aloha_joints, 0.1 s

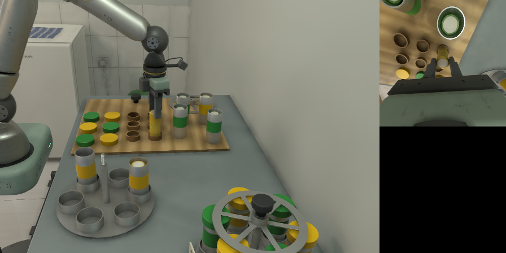R joints -30 19 -37 106 13 60 -33, 507 -7 953, 0 0 -100, 35 -94 0, 32. Torso joints 423. Base. Camera 466 -972 1414, 14 87 -47, 99 -13 5
[-0.523, 0.326, -0.650, 1.842, 0.226, 1.045, -0.573, 0.30, 0.423, 0.000, 0.000, 0.000]

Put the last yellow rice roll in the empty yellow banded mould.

[-0.524, 0.323, -0.651, 1.839, 0.223, 1.050, -0.570, 0.27, 0.423, 0.000, 0.000, 0.000]
